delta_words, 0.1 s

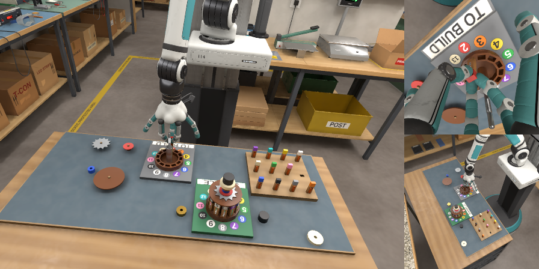R -62 542 682, 0 100 0, -5 0 -100, 6, tips 0 -11 146, 89 -29 145, 6 9 146, -6 9 146, -96 -31 143. Base. Camera 639, 5 60 80, 100 -8 0

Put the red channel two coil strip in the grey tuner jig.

R down 4 close 6t500513492i500500500m494491494r506491494l500500500 B500500500
